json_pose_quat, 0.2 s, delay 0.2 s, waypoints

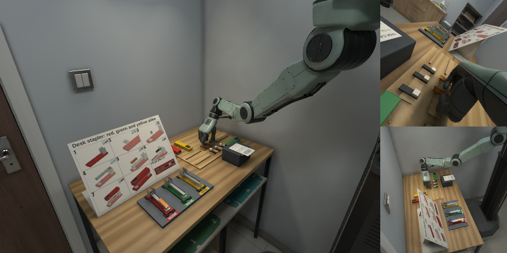R 637 -165 800, 0 0 -100, 4 100 0, 6, tips 22 38 129, 24 75 131, 8 52 90, -13 49 80. Base. Camera -30 630 1383, 66 -63 -41, -70 -71 -2
{"arm": {"position": [0.637, -0.165, 0.800], "rotation": [0.000, -0.018, -1.000, 0.000], "gripper": 0.006, "thumb": [0.022, 0.038, 0.129], "index": [0.024, 0.075, 0.131], "middle": [0.008, 0.052, 0.090], "ring": [-0.013, 0.049, 0.080]}, "base": [0.000, 0.000, 0.000]}

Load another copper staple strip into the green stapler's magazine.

{"arm": {"position": [0.638, -0.166, 0.797], "rotation": [0.000, -0.023, -1.000, 0.001], "thumb": [0.022, 0.037, 0.129], "index": [0.024, 0.074, 0.131], "ring": [-0.013, 0.049, 0.079]}}
